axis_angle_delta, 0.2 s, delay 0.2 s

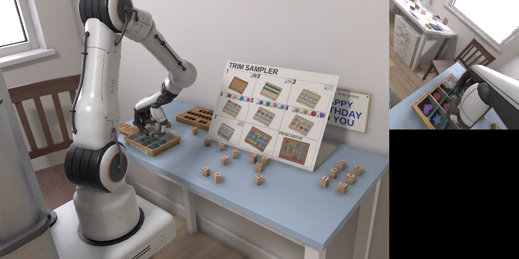R 442 288 33, -2 6 -100, -26 96 6, 2, tips 25 48 154, 26 79 157, 9 64 89, -14 61 79, -31 59 72. Base. Camera -289 -693 623, 63 64 -43, 68 -73 -8

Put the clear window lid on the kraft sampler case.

position: 0.0 0.0 0.0; gripper: 0.7; thumb: 0.0 -0.3 0.0; index: 0.0 0.3 0.0; middle: 0.0 0.0 0.1; ring: 0.0 0.0 0.0; little: 0.1 0.0 0.0
base: 0.0 0.0 0.0
